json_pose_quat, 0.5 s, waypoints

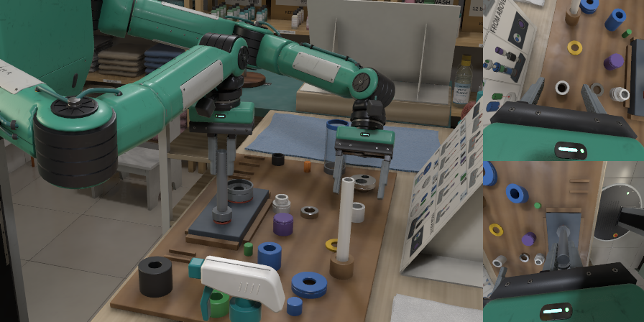R 511 -56 143, 0 -1 -100, -98 -18 0, 19. L 748 69 74, 1 -57 -82, -100 -1 0, 74. Base. Camera 860 -1105 619, -26 88 -39, 96 29 1
{"right": {"position": [0.511, -0.056, 0.143], "rotation": [0.004, 0.769, -0.639, 0.002], "gripper": 0.019}, "left": {"position": [0.748, 0.069, 0.074], "rotation": [0.211, 0.679, -0.670, 0.213], "gripper": 0.074}, "base": [0.000, 0.000, 0.000]}

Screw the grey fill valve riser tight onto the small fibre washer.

{"right": {"position": [0.512, -0.057, 0.143], "rotation": [0.005, 0.784, -0.621, 0.002], "gripper": 0.031}, "left": {"position": [0.749, 0.070, 0.073]}, "base": [0.001, 0.000, 0.000]}
